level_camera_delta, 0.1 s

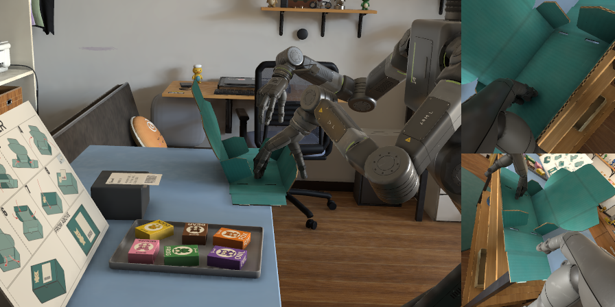R 144 387 1759, -7 99 -11, -52 -13 -85, 96, tips 15 -13 123, 23 101 126, 6 107 125, -10 40 66, -22 39 60. L 147 459 1429, 8 100 -3, 94 -8 -32, 96, tips 16 12 123, 21 -105 124, 4 -106 125, -12 -107 122, -28 -103 103. Base. Camera 1341, 1 27 96, 100 -3 0

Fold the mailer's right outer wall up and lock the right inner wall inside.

R516525526484497509500t500500500i500505499m500500500r500500500l500500500 L506512497498500493491t500500500i500500500m501513502r500500499l500499500 B500500500
